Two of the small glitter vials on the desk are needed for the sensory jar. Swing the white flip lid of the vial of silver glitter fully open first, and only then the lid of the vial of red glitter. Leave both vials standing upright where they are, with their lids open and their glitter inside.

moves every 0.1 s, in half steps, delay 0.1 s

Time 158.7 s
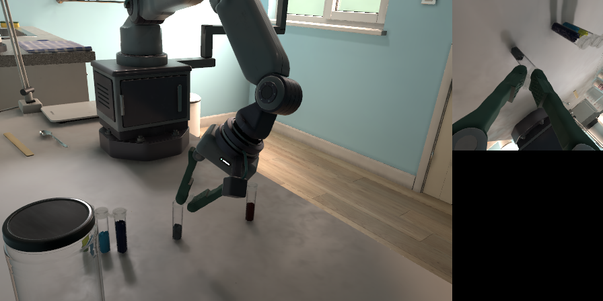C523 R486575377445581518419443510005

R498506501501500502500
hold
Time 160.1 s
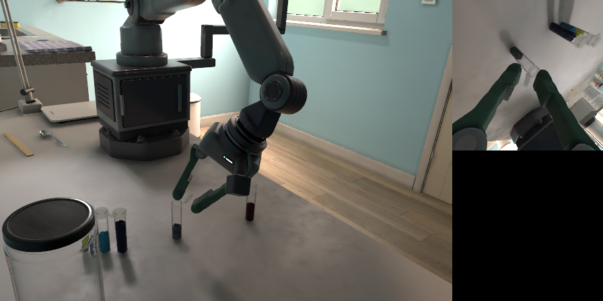C523 R487573377445581517419443509019

R504472499496500473500
R496478501496500469500
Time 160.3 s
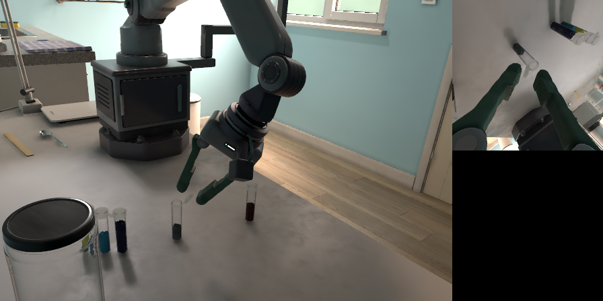C523 R488570377451586516414449510019

R488484501496500466500
R484490501497500463500
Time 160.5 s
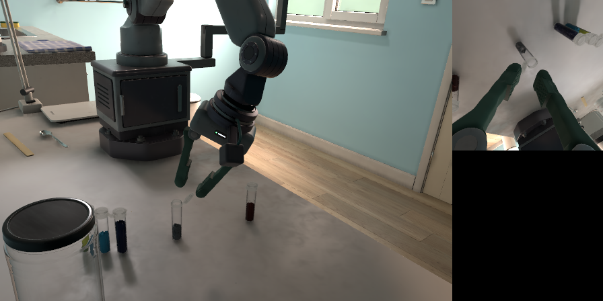C523 R487568377462591515409461511019

R481496501497500463500
R481500501495500465500
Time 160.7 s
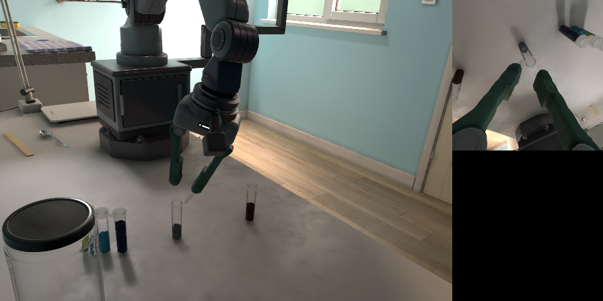C523 R485567377479597513403478511019

R484506501495500465500
R487508502495500465500
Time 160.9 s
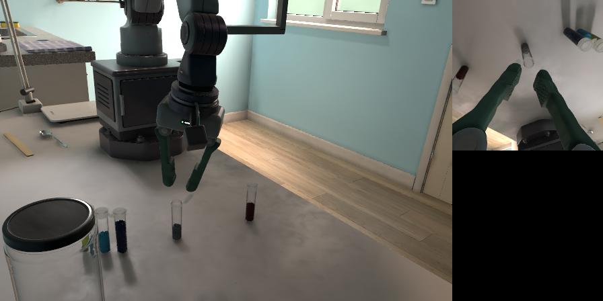C523 R483567377489599512401488511019

R489510502495500465500
R494510502495500465500
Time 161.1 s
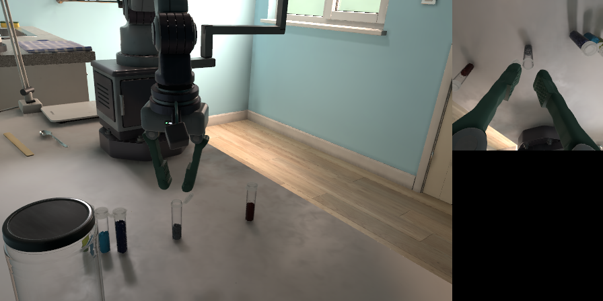C523 R482569377503599510401502511019

R496508501496500466500
R497506499498500479500
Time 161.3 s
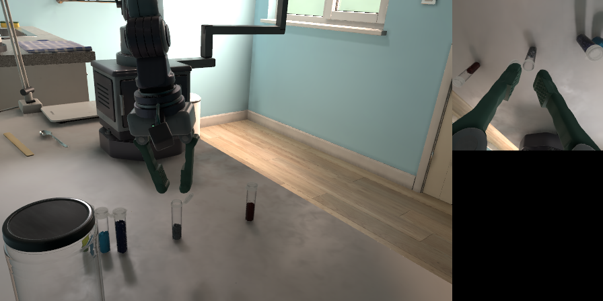C523 R482570377516598509402515512019

hold
hold
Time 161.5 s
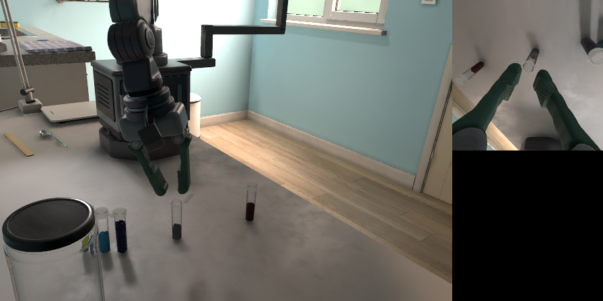C523 R481570377522597508403521512019

hold
R508508502500496500481
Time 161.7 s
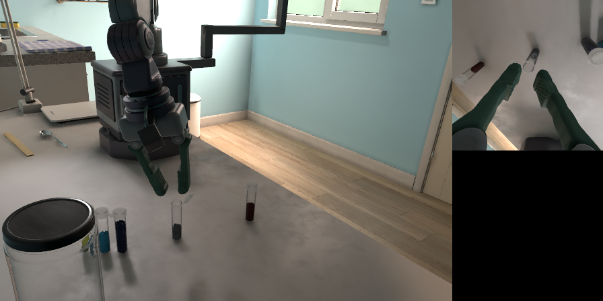C523 R481570377522597508403521512019

R514516503500494500500
R511518502
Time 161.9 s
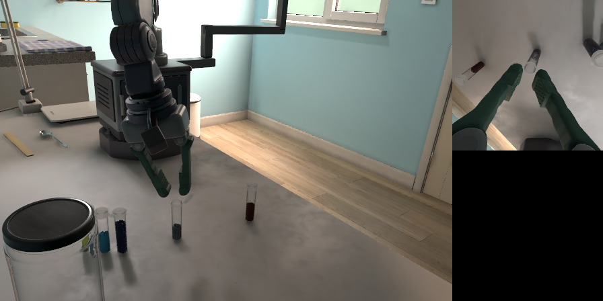C523 R483572378522597509403521509000

R503518501
R500516500
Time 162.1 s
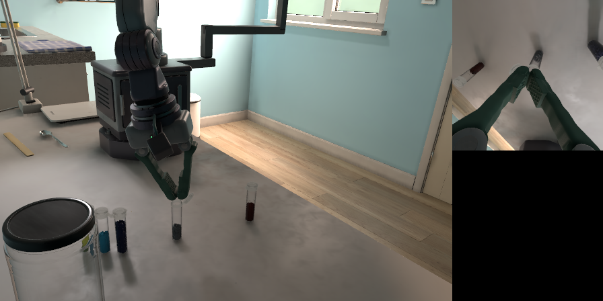C523 R483573378522597509403521509000

R500514500
hold
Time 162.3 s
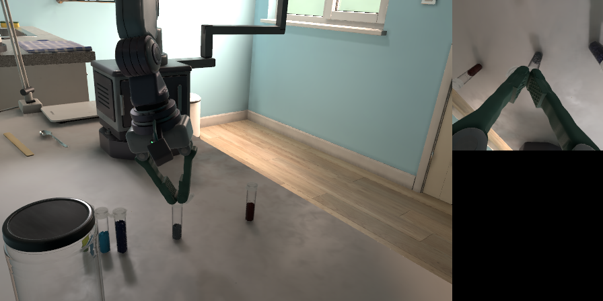C523 R483575377522597509403521509000

hold
hold
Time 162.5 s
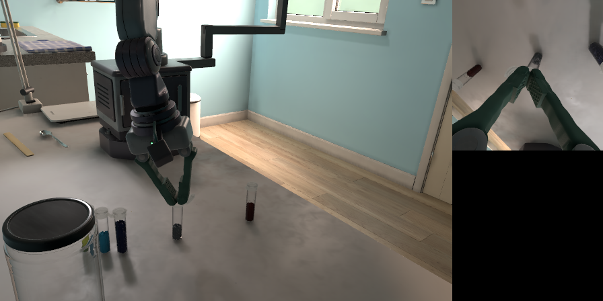C523 R483575377522597508403521509000

R503502501500500500510
R506502501500500500509
R506502501
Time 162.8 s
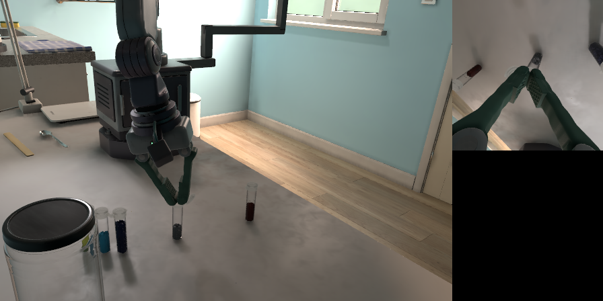C523 R484575377522597508403521509005

hold
hold
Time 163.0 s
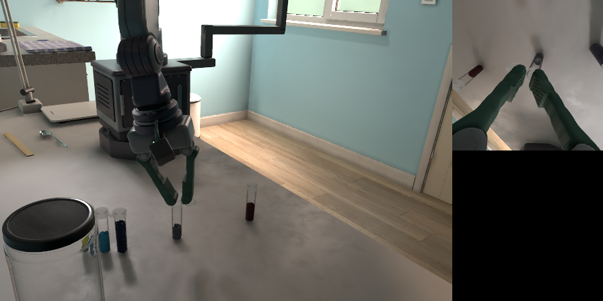C523 R484575377522597508403521509008

R501500502
R501494502
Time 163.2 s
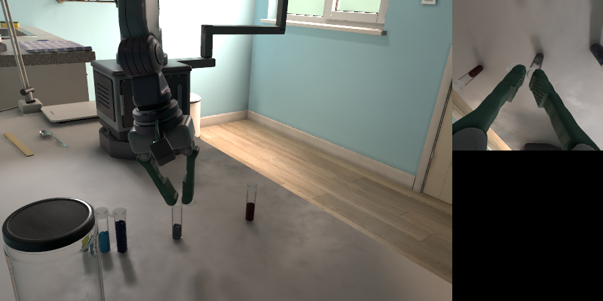C523 R484575377522597508403521509008

R501482502
R500472500
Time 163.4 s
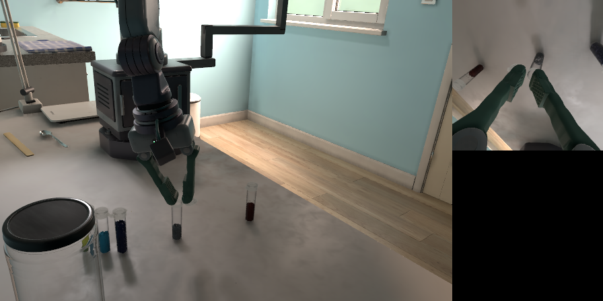C523 R484574377522597508403521509008

R496466501
R491462501500500500532
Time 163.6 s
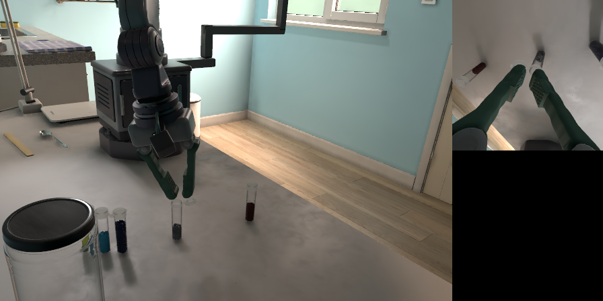C523 R484570377522597508403521509008

R493464500
R496472501
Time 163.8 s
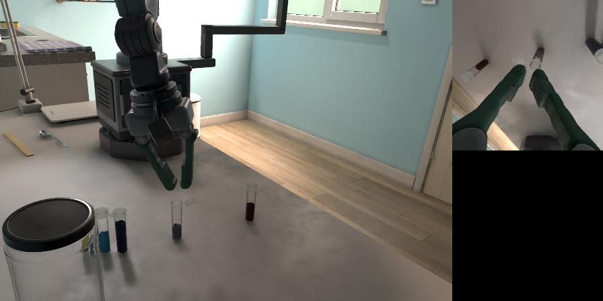C523 R483567378522597508403521509009

R497486499
hold
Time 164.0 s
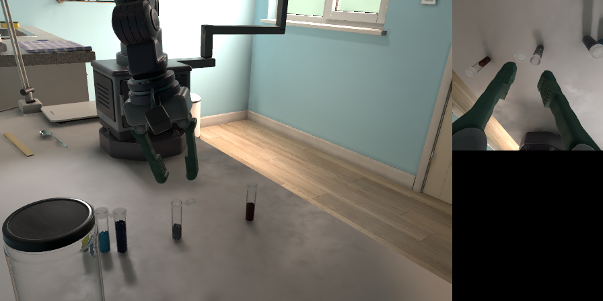C523 R483564378522597508403521509040

R500500500
hold
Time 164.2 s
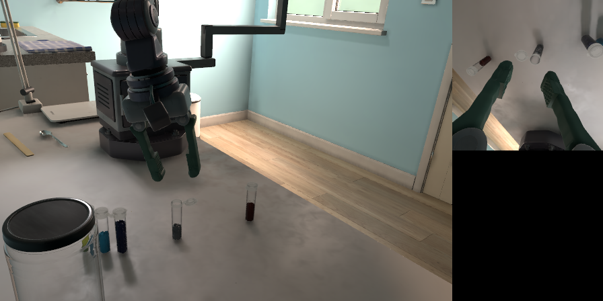C523 R483563378522597508403521509040

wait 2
R514492507499490503500
R533486514497480507500
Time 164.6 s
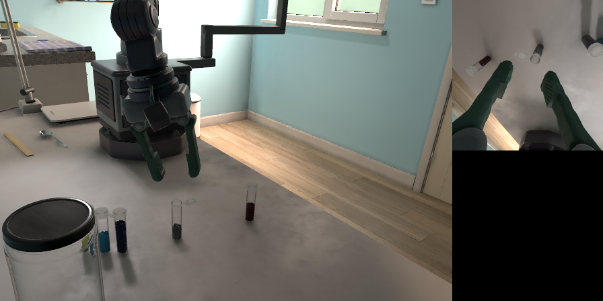C523 R483563378522597508403521509040

R551488521497468514500
R560494527496460519500
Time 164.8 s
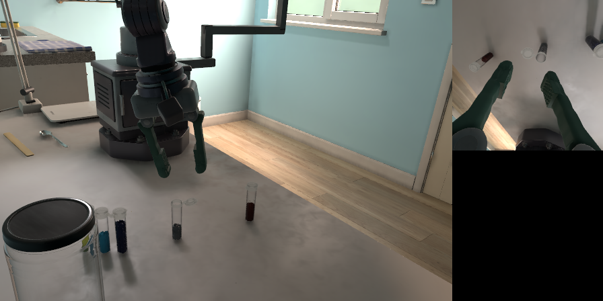C523 R486562379519598509402519501040

R563498529495458521500
R563500529495458521500
